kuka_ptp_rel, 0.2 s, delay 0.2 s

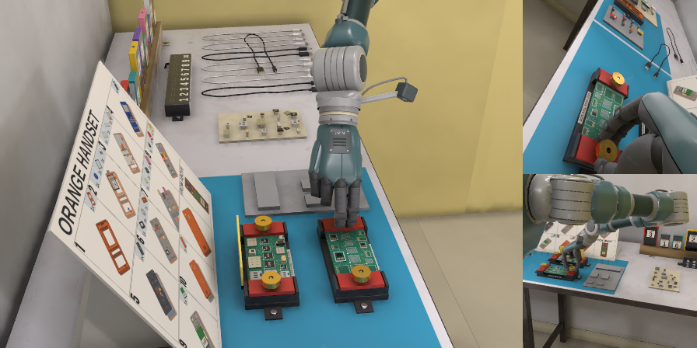R joints 78 44 -108 108 84 -32 -19, 444 -17 46, 0 0 -100, 19 98 0, 17, tips 14 30 124, 24 61 125, 7 64 125, -10 43 56, -22 41 51. Torso joints 707. Base. Camera 631 740 616, -7 -84 -54, -100 9 -2

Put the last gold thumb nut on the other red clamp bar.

PTP_REL {A1 -6.73, A2 0.13, A3 6.38, A4 3.84, A5 -16.78, A6 -9.86, A7 22.51}
GRIP(1.9)
